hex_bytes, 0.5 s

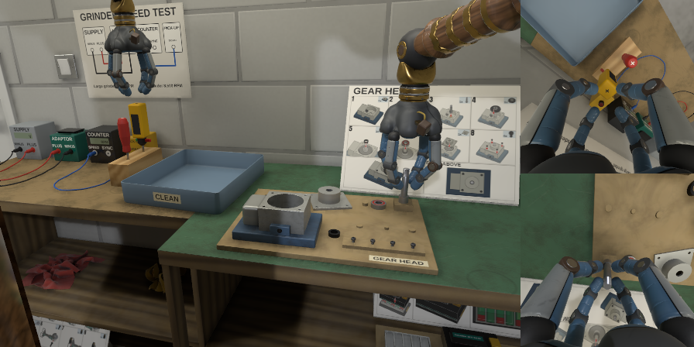R 321 307 800, 0 100 0, -58 0 82, 29, tips 0 -25 179, 24 0 179, 0 24 179, -24 0 179. L -392 120 1171, 0 100 0, -27 0 -96, 52, tips 0 36 179, 36 0 179, 0 -35 178, -35 0 179. Base. Camera 1251, -1 33 94, 100 4 0

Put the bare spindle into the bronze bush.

800800800800800800EB980086380179A800801800799801866800801800800800800800800BBA800800800800800800800800800800800800800800800
